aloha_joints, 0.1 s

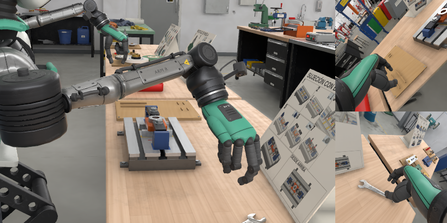R joints 133 93 -115 115 56 -97 95, 441 -505 123, 6 6 -100, 24 -97 -4, 30, tips 15 24 125, 24 69 125, 6 69 126, -10 40 66, -21 39 59. L joints 100 92 -73 106 105 -70 -16, 475 398 194, 1 0 -100, -86 51 -1, 17, tips 15 -25 124, 15 -69 125, 6 -43 74, -10 -40 66, -21 -39 60. Torso joints 202. Base. Camera 32 -1099 437, 39 88 -27, 92 -39 4
[1.744, 1.605, -1.268, 1.844, 1.832, -1.224, -0.285, 0.17, 0.015, -0.025, 0.124, 0.015, -0.069, 0.125, 0.006, -0.043, 0.074, -0.010, -0.040, 0.066, -0.021, -0.039, 0.060, 2.317, 1.622, -2.016, 2.000, 0.985, -1.697, 1.656, 0.31, 0.015, 0.024, 0.125, 0.024, 0.069, 0.125, 0.006, 0.069, 0.126, -0.010, 0.040, 0.066, -0.021, 0.039, 0.059, 0.202, 0.000, 0.000, 0.000]

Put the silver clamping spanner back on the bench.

[1.744, 1.605, -1.268, 1.844, 1.832, -1.224, -0.284, 0.17, 0.015, -0.025, 0.124, 0.014, -0.069, 0.125, 0.006, -0.043, 0.074, -0.010, -0.040, 0.065, -0.021, -0.039, 0.060, 2.322, 1.621, -2.005, 1.997, 0.990, -1.707, 1.647, 0.31, 0.015, 0.024, 0.125, 0.024, 0.069, 0.125, 0.006, 0.070, 0.125, -0.010, 0.041, 0.066, -0.021, 0.039, 0.059, 0.202, 0.000, 0.000, 0.000]
